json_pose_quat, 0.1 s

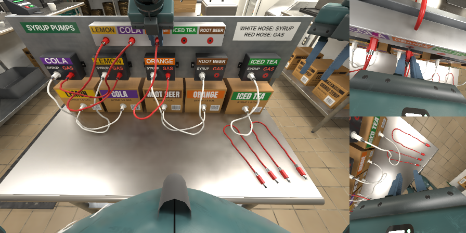R 420 -333 354, 0 -1 -100, -70 -71 1, 30. L 606 57 359, 54 -1 -84, -1 -100 0, 14. Base. Head 0 46. Camera 109 0 520, 70 0 -72, 0 -100 0
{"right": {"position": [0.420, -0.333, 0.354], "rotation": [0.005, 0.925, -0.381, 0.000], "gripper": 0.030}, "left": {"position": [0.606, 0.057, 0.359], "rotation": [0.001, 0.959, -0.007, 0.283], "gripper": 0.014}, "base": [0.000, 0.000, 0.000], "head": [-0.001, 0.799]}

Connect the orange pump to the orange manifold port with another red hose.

{"right": {"position": [0.421, -0.333, 0.354]}, "left": {"position": [0.612, 0.057, 0.358], "rotation": [0.001, 0.958, -0.006, 0.287], "gripper": 0.000}, "head": [-0.003, 0.798]}
